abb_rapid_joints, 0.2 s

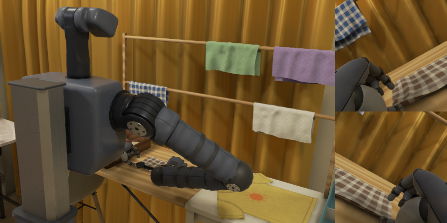R joints 33 55 -92 126 -47 -74 112, 439 -159 40, 61 14 -78, 79 -7 61, 17, tips 15 24 124, 16 69 126, 6 43 75, -10 40 66, -21 39 59. L joints 46 42 -101 120 -40 -68 110, 464 56 40, 57 -28 -78, -78 11 -61, 16, tips 15 -25 125, 15 -69 126, 6 -43 74, -10 -40 66, -21 -39 60. Torso joints 702. Base. Camera -715 -689 680, 86 43 -28, 46 -89 4
T_ROB_R: MoveAbsJ [32.8,54.7,-92.0,126.4,-46.6,-73.6,112.1], vmax, fine, tool0;
T_ROB_R: g_MoveTo 16.8;
T_ROB_R: Set_thumb [14.9,24.1,124.3];
T_ROB_R: Set_index [15.6,68.6,125.6];
T_ROB_R: Set_middle [6.1,43.3,74.7];
T_ROB_R: Set_ring [-9.7,40.2,66.0];
T_ROB_R: Set_little [-21.4,38.6,59.4];
T_ROB_L: MoveAbsJ [46.0,41.9,-100.9,119.6,-40.2,-68.3,109.6], vmax, fine, tool0;
T_ROB_L: g_MoveTo 16.5;
T_ROB_L: Set_thumb [14.9,-24.7,124.6];
T_ROB_L: Set_index [15.2,-69.0,125.9];
T_ROB_L: Set_middle [5.8,-43.4,74.0];
T_ROB_L: Set_ring [-9.7,-40.0,66.2];
T_ROB_L: Set_little [-21.0,-39.4,59.7];
Set_torso [702.3];
Set_base [0.0,0.0,0.0];

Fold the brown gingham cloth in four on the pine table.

T_ROB_R: MoveAbsJ [35.6,57.3,-91.0,131.2,-39.5,-72.1,107.6], vmax, fine, tool0;
T_ROB_R: g_MoveTo 16.7;
T_ROB_R: Set_thumb [15.0,23.9,124.3];
T_ROB_R: Set_index [15.5,69.0,125.6];
T_ROB_R: Set_middle [6.1,43.2,74.7];
T_ROB_R: Set_little [-21.2,38.6,59.5];
T_ROB_L: MoveAbsJ [49.8,43.7,-100.5,124.0,-32.6,-66.9,105.6], vmax, fine, tool0;
T_ROB_L: g_MoveTo 16.8;
T_ROB_L: Set_thumb [15.0,-24.5,124.6];
T_ROB_L: Set_index [14.9,-69.0,125.9];
T_ROB_L: Set_middle [5.7,-43.3,74.0];
T_ROB_L: Set_ring [-9.8,-40.0,65.9];
T_ROB_L: Set_little [-21.2,-39.5,59.4];
